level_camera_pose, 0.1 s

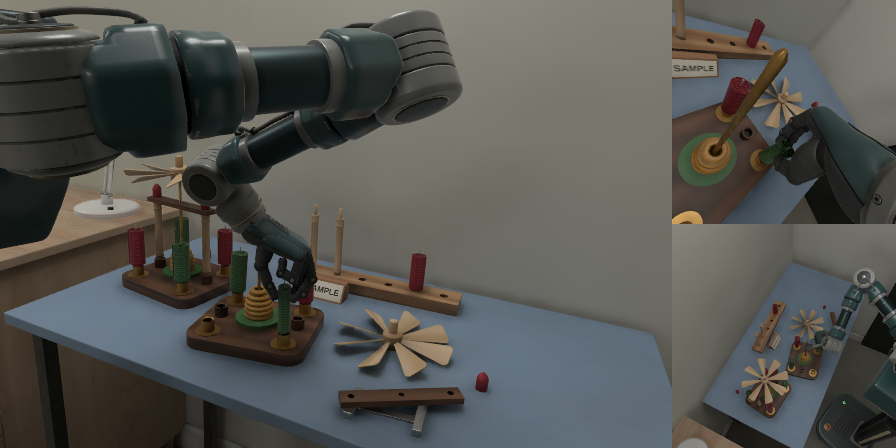R -66 333 730, 0 100 1, 98 -1 19, 14, tips 14 33 123, 23 62 125, 6 62 124, -10 43 56, -22 42 51. Base. Camera 1248, 2 28 96, 100 -6 0
R483583432500600501598499519014t500500500i500500500m500500500r500500500l500500500 B500500500

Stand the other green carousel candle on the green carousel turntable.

R483583432500600501598499519000t504524490i499489496m500489495l501500500
